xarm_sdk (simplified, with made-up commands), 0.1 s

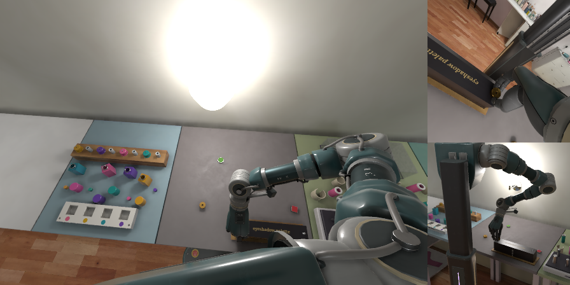R 179 -125 86, -1 -1 -100, -98 21 0, 19, tips 14 29 124, 24 64 125, 6 62 124, -10 40 60, -21 40 54. Base. Camera 122 -15 823, 52 -9 -85, -17 -99 0
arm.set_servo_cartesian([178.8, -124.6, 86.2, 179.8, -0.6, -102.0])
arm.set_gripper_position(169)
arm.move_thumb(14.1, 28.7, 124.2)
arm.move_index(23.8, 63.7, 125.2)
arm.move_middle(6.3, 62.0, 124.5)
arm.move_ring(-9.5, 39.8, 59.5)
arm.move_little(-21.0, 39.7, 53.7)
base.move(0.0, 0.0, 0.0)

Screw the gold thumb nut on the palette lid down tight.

arm.set_servo_cartesian([175.7, -125.1, 85.9, 179.7, -0.5, -128.5])
arm.set_gripper_position(35)
arm.move_thumb(18.1, 43.7, 120.2)
arm.move_index(22.9, 58.7, 123.9)
arm.move_middle(6.3, 58.2, 123.5)
arm.move_ring(-9.5, 40.8, 57.5)
arm.move_little(-21.0, 40.7, 51.7)
base.move(-0.1, 0.0, 0.0)
